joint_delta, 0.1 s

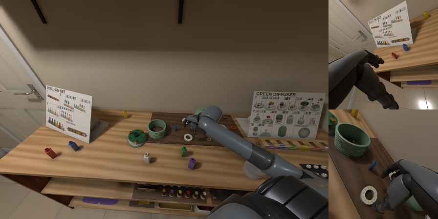R joints -14 57 1 126 39 -66 30, 484 -380 84, -1 0 -100, 100 -2 -1, 43, tips 17 5 123, 27 87 125, 6 44 75, -13 40 67. L joints -6 57 37 135 67 -99 20, 426 427 292, 0 1 -100, -100 0 0, 96, tips 17 13 122, 29 -106 123, 6 -107 125, -18 -107 121. Torso joints 704. Base. Head -25 38. Camera 127 -37 611, 71 -33 -62, -43 -90 0

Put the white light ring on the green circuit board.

R483488491483487533480499t500500500i500500500m500500500r500500500 L500500500500499500500500 B500500500 E501500
